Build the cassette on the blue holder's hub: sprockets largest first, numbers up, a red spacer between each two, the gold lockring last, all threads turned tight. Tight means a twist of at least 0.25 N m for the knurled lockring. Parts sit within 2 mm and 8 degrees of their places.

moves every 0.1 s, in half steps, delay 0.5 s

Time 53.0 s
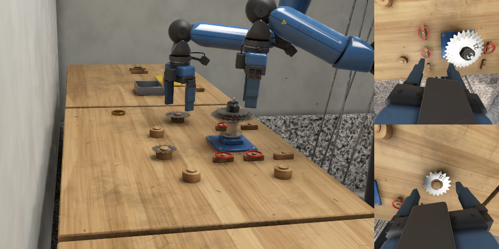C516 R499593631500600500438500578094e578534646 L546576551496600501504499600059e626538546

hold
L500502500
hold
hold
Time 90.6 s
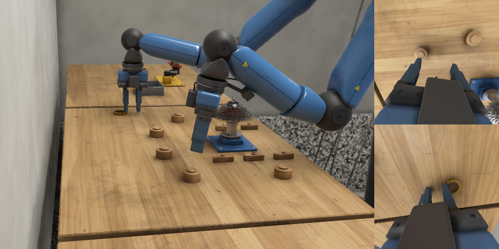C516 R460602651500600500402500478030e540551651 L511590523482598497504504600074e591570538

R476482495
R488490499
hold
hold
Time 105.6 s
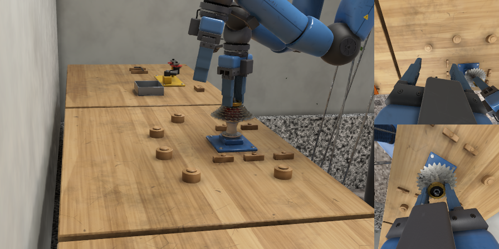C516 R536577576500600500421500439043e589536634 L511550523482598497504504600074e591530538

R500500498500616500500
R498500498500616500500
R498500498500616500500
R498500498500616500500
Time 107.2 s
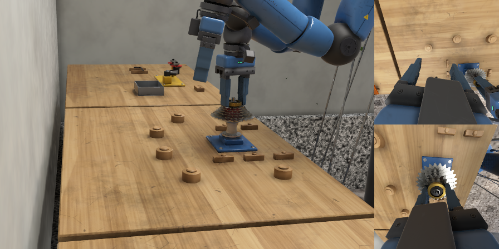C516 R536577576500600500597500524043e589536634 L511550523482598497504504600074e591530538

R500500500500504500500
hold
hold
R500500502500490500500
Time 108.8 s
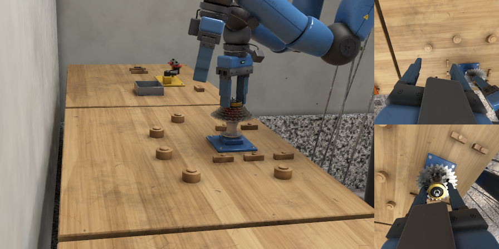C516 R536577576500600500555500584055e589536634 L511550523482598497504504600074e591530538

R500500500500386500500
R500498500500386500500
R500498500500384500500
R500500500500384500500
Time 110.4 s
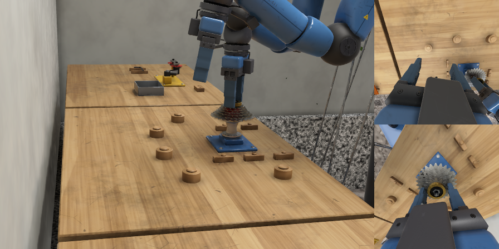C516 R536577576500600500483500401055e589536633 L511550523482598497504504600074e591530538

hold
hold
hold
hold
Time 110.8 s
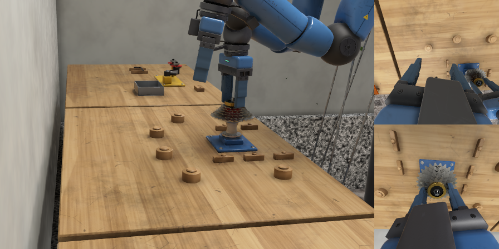C516 R536577576500600500553500415053e589536634 L511550523482598497504504600074e591530538

hold
R500498500500550500500
R500500500500600500500
R500500500500614500500
R500500500500614500500
R500500500500616500500
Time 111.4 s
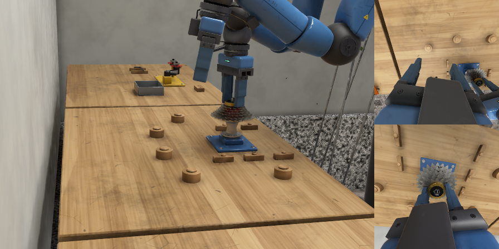C516 R536577576500600500555500416043e589536634 L511550523482598497504504600074e591530538

R500500500500616500500
R500500500500616500500
R500500498500616500500
R500500498500616500500
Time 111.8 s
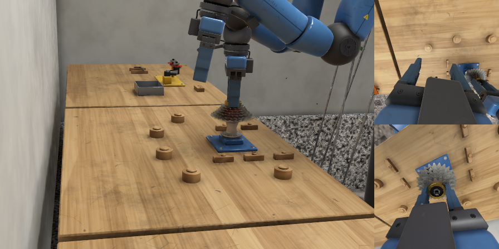C516 R536577576500600500487500401043e589536634 L511550523482598497504504600074e591530538

R500500498500614500500
R500500498500614500500
R500500498500616500500
R500500498500616500500
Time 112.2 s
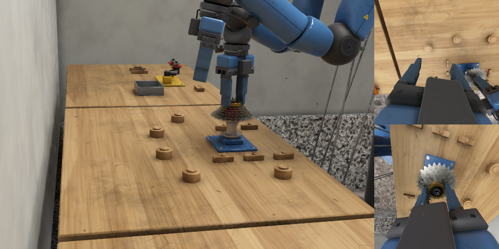C516 R536577576500600500409500458043e589536634 L511550523482598497504504600074e591530538

R498500498500616500500
R498500498500616500500
R498500498500616500500
R498500500500616500500
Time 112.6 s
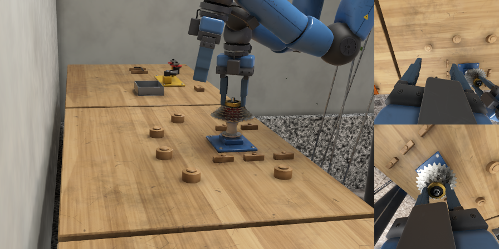C516 R536577576500600500410500544043e589536634 L511550523482598496504504600074e591530538

R498500500500616500500
R498500500500616500500
R498500500500614500500
R498500500500616500500
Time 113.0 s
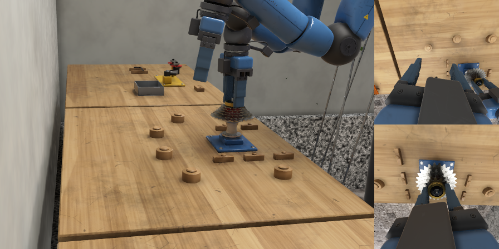C516 R536577576500600501467500594043e589536633 L511550523482598496504504600074e591530538

R498500500500616500500
R498500500500616500500
R498500500500616500500
R500500500500616500500
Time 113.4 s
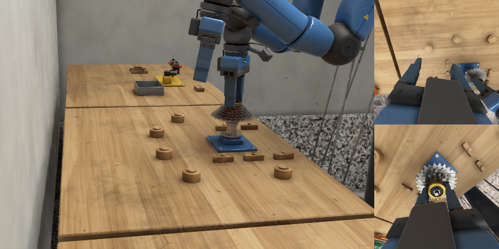C516 R536577576500600500561500579043e589536633 L511550523482598497504504600074e591530538

R500500500500606500512
R500500500500566500500
hold
R500500500500504500500
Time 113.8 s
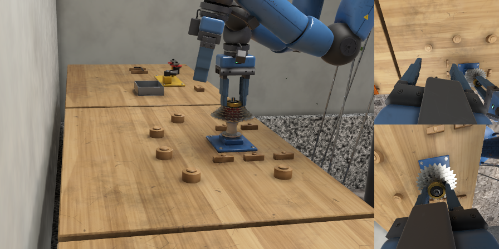C516 R536577576500600500600500501043e589536633 L511550523482598497504504600074e591530538

R500500500500492500500
R500498502500450500500
R500498502500406500500
R502500500500388500500
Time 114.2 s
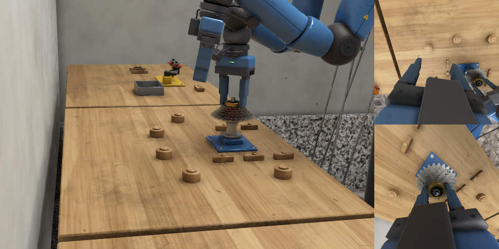C516 R536577576500600500588500452053e589536634 L511550523482598497504504600074e591530538

R502500500500386500500
R500500500500386500500
R500500500500384500500
R500498500500384500500
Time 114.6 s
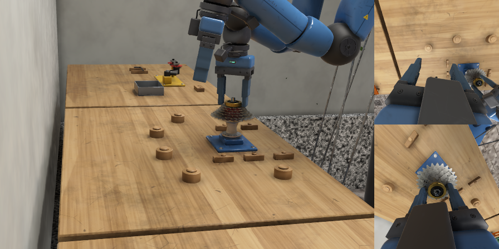C516 R536577576500600500599500487055e589536634 L511550523482598497504504600074e591530538

R500498500500384500500
R500500500500386500500
R502500500500386500500
R502498500500384500500
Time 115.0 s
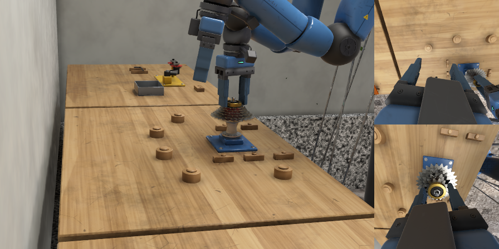C516 R536577576500600500580500560055e589536633 L511550523482598497504504600074e591530538

R500498500500384500500
R500500500500384500500
R500500500500386500500
R500500500500386500500
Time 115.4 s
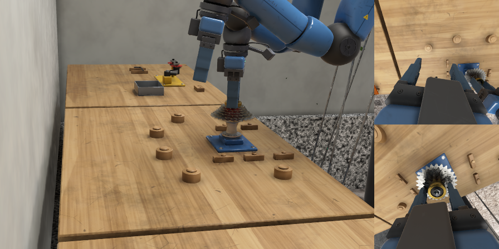C516 R536577576500600500504500600055e589536633 L511550523482598497504504600074e591530538

R500500500500386500500
R500498500500384500500
R500498500500384500500
R500500500500384500500
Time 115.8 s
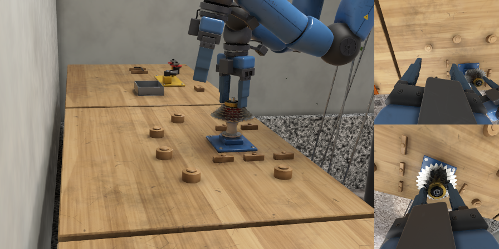C516 R536577576500600500418500557055e589536633 L511550523482598497504504600074e591530538

R500500500500386500500
R500498500500386500500
R500498500500384500500
R502500500500384500500
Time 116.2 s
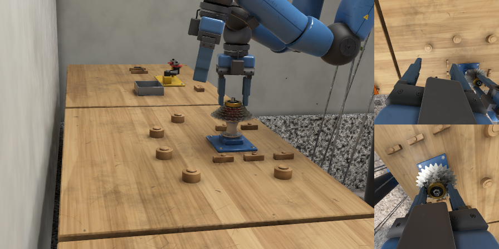C516 R536577576500600500404500472055e589536633 L511550523482598497504504600074e591530538

R502500500500386500500
R500500500500384500500
R500498500500392500476
R500498502498434500500
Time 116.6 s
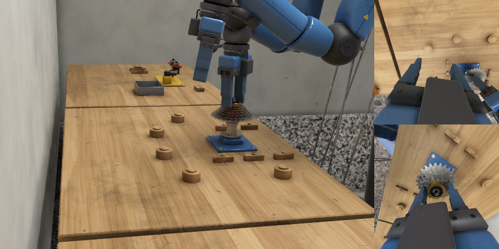C516 R536577576500600500461500408055e589536633 L511550523482598497504504600074e591530538

hold
R500500500500498500500
hold
hold
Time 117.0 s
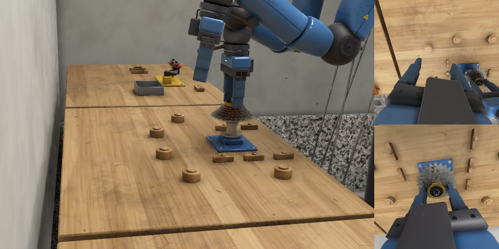C516 R536577576500600500537500407055e589536633 L511550523482598497504504600074e591530538

hold
hold
R500500500500550500500
R500500500500598500500
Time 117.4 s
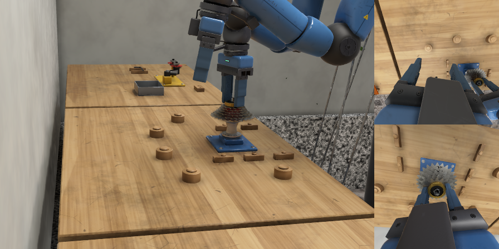C516 R536577576500600500553500416043e589536633 L511550523482598497504504600074e591530538

R500500500500614500500
R500500500500616500500
R500500500502614500500
R500500500502614500500
R500500498500614500500
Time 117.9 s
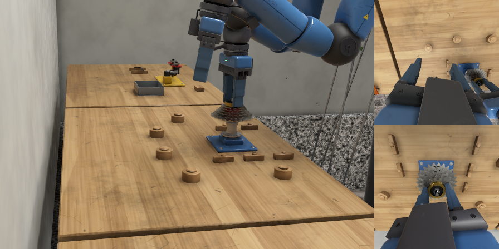C516 R536577576500600500519500402043e589536634 L511550523482598497504504600074e591530538

R500500498500616500500
R500500498500616500500
R500500498500614498500
R500500498500614498500
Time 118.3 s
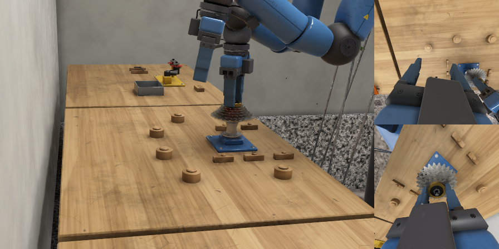C516 R536577576500600500436500423043e589536634 L511550523482598496504504600074e591530538

R500500498500616498500
R500500498500616498500
R498500498500616498500
R498500498500616500500
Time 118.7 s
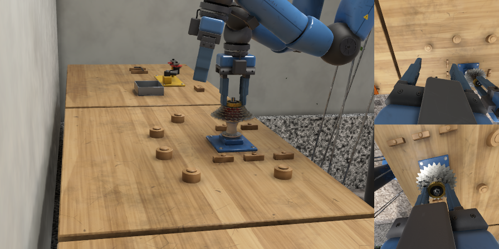C516 R536577577499600500400499501043e589536634 L511550523482598496504504600074e591530538

R498500498500616500500
R498500498500614500500
R498500500500614500500
R498500500500616500500
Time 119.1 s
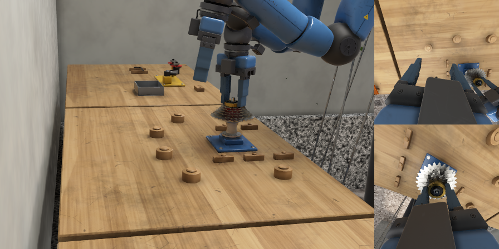C516 R536577576500600501430499571043e589536634 L511550523482598496504504600074e591530538

R498500500500616500500
R498500500500616500500
R498500500500616500500
R498500500500614500500
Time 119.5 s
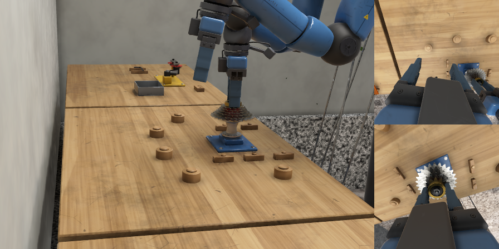C516 R536577576500600501510499599043e589536633 L511550523482598496504504600074e591530538

R498500500500616500500
R500500500500616500500
R500500502500608500512
R500500502500566500500
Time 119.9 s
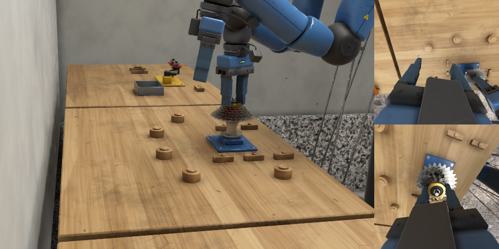C516 R536577576501600500584499554043e589536633 L511550523482598497504504600074e591530538

hold
hold
R500500500502500500500
hold
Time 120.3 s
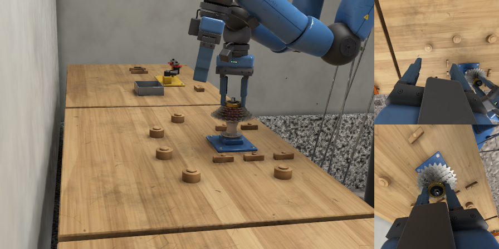C516 R536577576500600499595500470043e589536634 L511550523482598497504504600074e591530538

R500500500500492500500
R502500500500454500500
R502500500500412500500
R500500500500394500500
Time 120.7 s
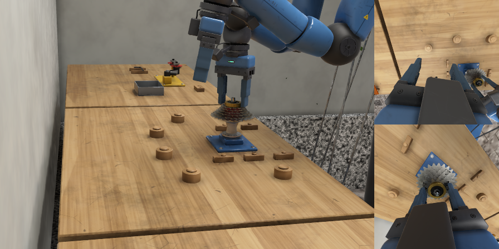C516 R536577576500600499588500452055e589536634 L511550523482598497504504600074e591530538

R500500500498392500500
R500498500498392500500
R500498500500392500500
R500500500500392500500
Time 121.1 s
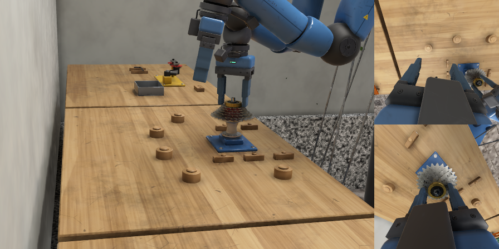C516 R536577576500600500599500485055e589536634 L511550523482598497504504600074e591530538

R502500500500392500500
R502498500500392500500
R500498500500392500500
R500500500500392500500
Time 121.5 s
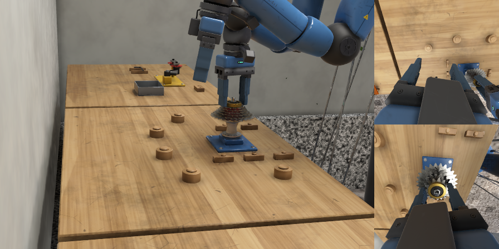C516 R536577576500600499583500555055e589536634 L511550523482598497504504600074e591530538

R500500500500392500500
R500500500500392500500
R500498500500390500500
R500498500500392500500
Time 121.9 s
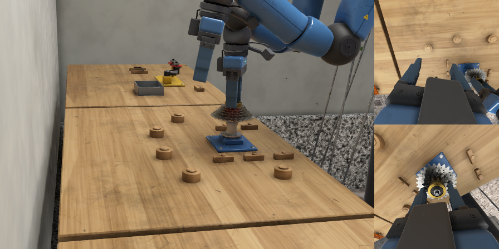C516 R536577576500600500515500599055e589536633 L511550523482598497504504600074e591530538

R500498500500392500500
R500500500500392500500
R500500500500392500500
R500500500500392500500
